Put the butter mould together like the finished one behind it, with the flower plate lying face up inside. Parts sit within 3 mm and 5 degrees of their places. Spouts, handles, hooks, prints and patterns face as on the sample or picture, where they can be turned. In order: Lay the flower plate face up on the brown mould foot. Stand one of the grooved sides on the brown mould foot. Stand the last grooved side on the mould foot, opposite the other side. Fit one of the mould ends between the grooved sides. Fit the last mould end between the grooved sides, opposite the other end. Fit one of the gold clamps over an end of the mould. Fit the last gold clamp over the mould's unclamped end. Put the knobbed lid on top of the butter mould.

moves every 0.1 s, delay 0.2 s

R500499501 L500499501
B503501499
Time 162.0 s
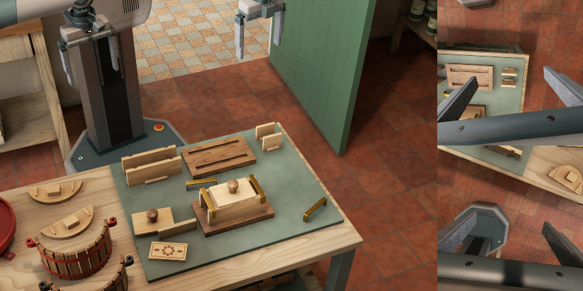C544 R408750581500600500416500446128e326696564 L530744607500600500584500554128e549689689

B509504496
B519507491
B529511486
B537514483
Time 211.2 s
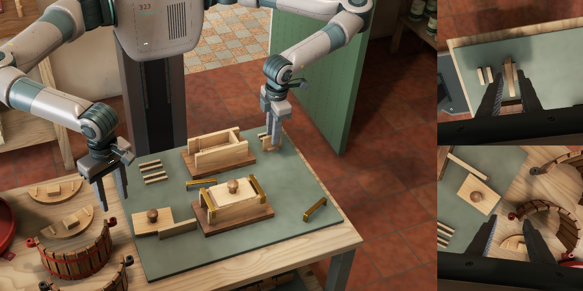C544 R434778482501600500429500430050e362710529 L543807575500600500535500406028e605724632

L500499501
hold
hold
hold
L500498501
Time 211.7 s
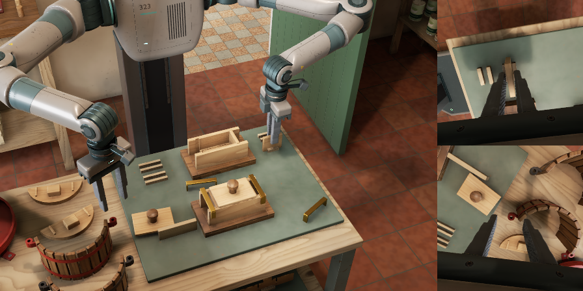C544 R434778482501600500429500430050e362710529 L543807575500600500535500406009e605725632

L500492501
L499484501
L499475501
L499470501
L500466501e501480502
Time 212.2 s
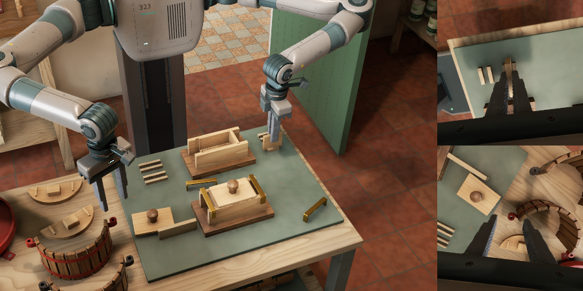C544 R434778482501600500429500430050e362710529 L543805575500600500535500406009e605724632

L498464500500499500500
L492464498499494500500
L482465495499486499500
L466468489497475497500
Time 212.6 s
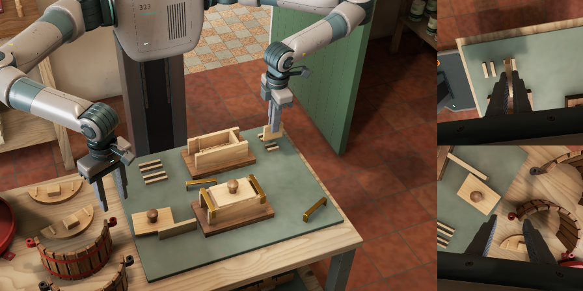C544 R434778482500600500429500430050e362710529 L543795575500600500536500407009e605717633

L452472484496465495500
L443479482496458494500e458476437
L441485482496456494500
L442491483497455493500
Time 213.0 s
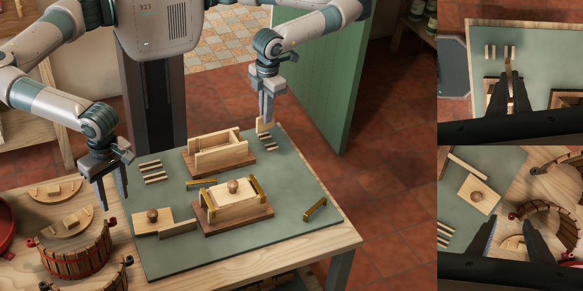C544 R434778482500600500429500430050e362710529 L534783572504600497558496418009e600710623

L442496483497455493500
L442500484498455493500
L442504484499455493500
L442507485500455492500e428497452
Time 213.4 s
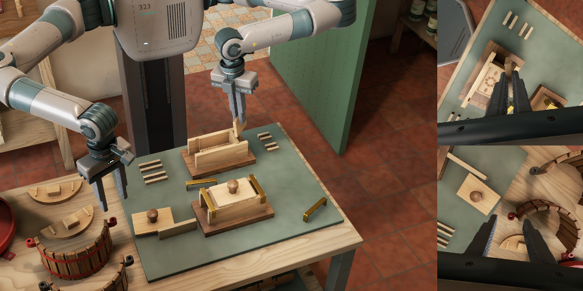C544 R433778482500600500429500430050e362710529 L513780565514599498590487459009e581703600

L443510486501456493500e431501459
L452512489501464494500
L466512493501473496500
L482509497500485499500
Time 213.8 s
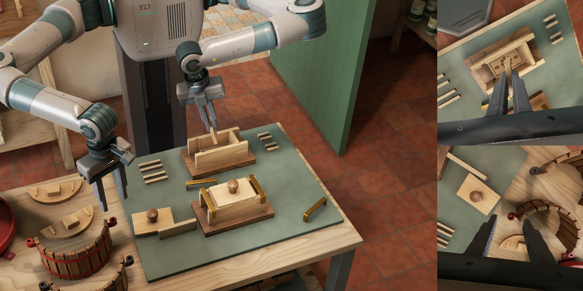C544 R433778482501600500429500430050e362710529 L493782559522597509597477511009e557701582

L493504500
hold
hold
hold
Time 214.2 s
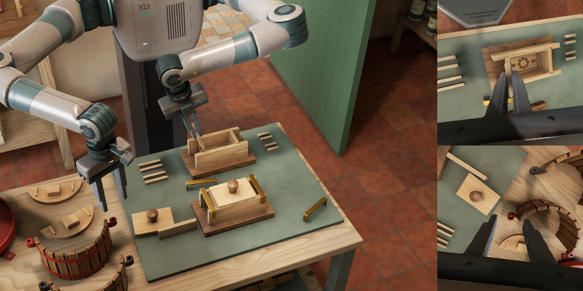C544 R433778482501600500429500430050e362710529 L484785556522596515591474533009e547704577

L501501501
L501503501500499499500
L502505501
L501504501
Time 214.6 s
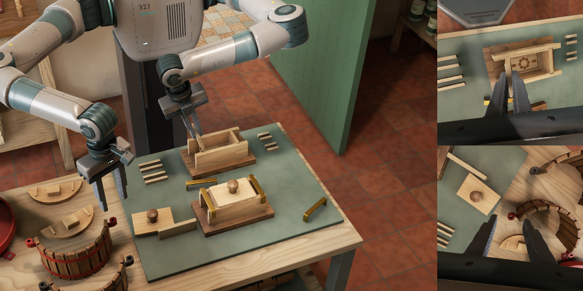C544 R433778482501600500429500430050e362710529 L484786556522596515591474533009e547704577

L501503500499500500500
L501501499
L501501500497500499500
L500500502495500499500
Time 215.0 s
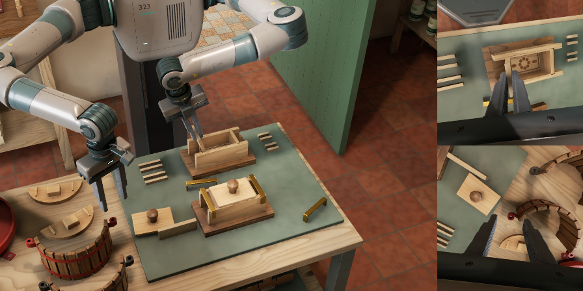C544 R433778482501600500429500430050e362710529 L484787556523596515590474534009e547705576

L499500503494500499500
L499500503495500501500
L502501503495500508500
L504501504495500514500
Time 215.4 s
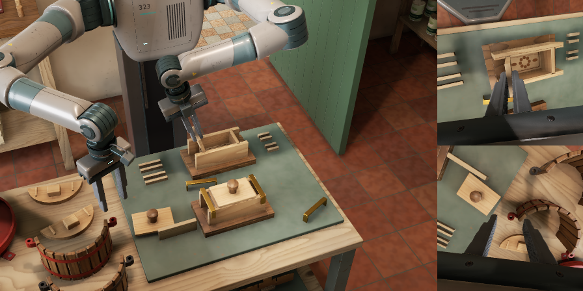C544 R433778482501600500429500430050e362710529 L484788556524597511590474535009e547704577

L505501504495500514500
L503500503
hold
hold
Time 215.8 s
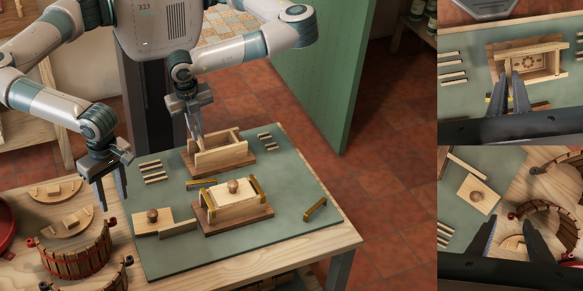C544 R433778482501600500429500430050e362710529 L485788557512599504592487537009e556706581

hold
hold
L503505502498500506500
L504511502496500510500
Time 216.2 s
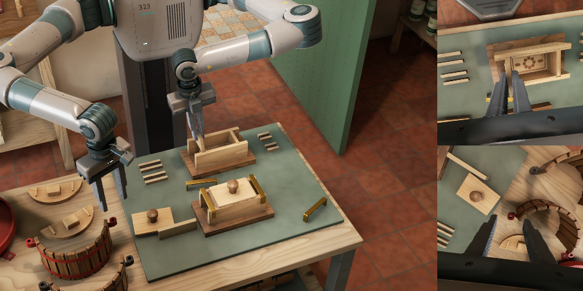C544 R433778482501600500429500430050e362710529 L485788557510599504592489537009e557706581

L504520502496500510500
L502525501
L500526501
L499524501
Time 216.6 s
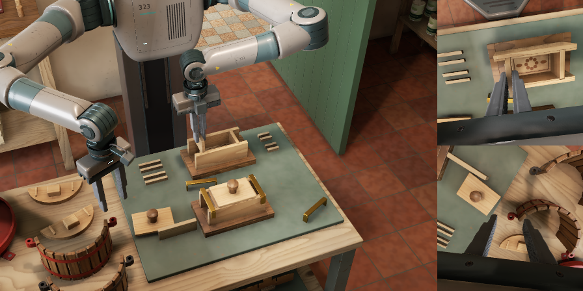C544 R433778482501600500429500430050e362710529 L486792557502600500593498537009e564710585

L501517501
L502512502
L502506502
hold
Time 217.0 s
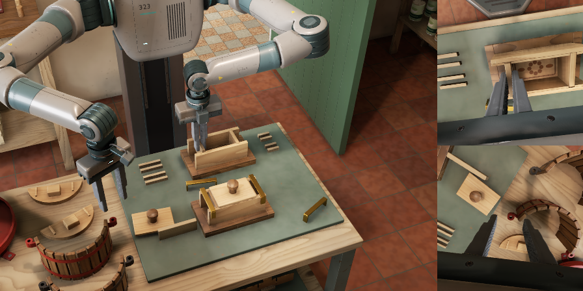C544 R433778482501600500429500430050e362710529 L486800557501600500593499537009e564717584

hold
L500500501500500500514
Le498498499
hold
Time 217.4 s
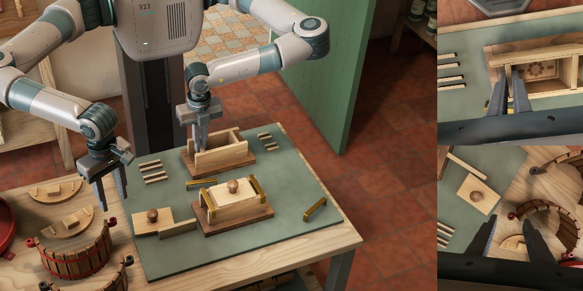C544 R433778482501600500429500430050e362710529 L486802557500600500593500537009e565718585

L501499501
L501495501
L501489502
L500482501
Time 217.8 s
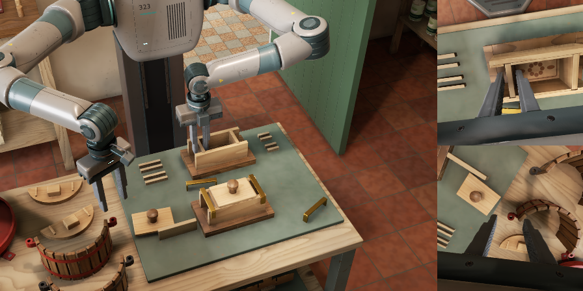C544 R433778482501600500429500430050e362710529 L486802557500600500593500537023e565717584

L500477502
L500476497500501500500
L501478491500502500500
L502484478500505500540
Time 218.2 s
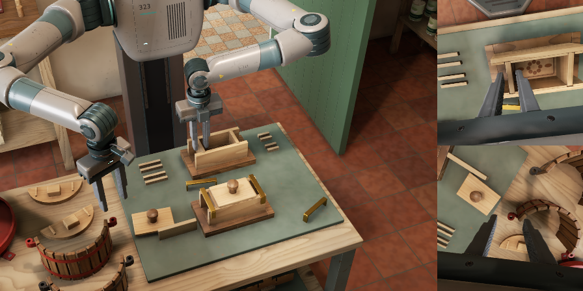C544 R433778482501600500429500430050e362710529 L486797557500600500593500537023e565714585

L502490465500508500540
L502497454500510500540
L502505449500511500540
L502514454499510500536e481513488
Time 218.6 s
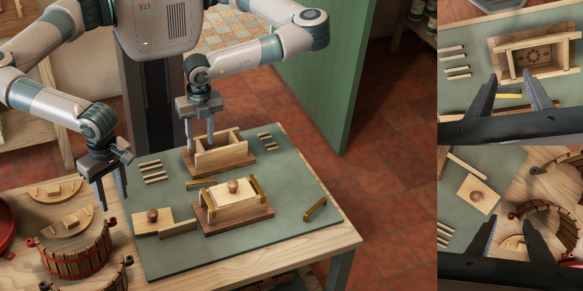C544 R433778482501600500429500430050e362710529 L487791551500600500595500532063e564711584

L502521464499508500500e484516490
L501524477499506500500e490516494
L501524489499503500500
L501519497
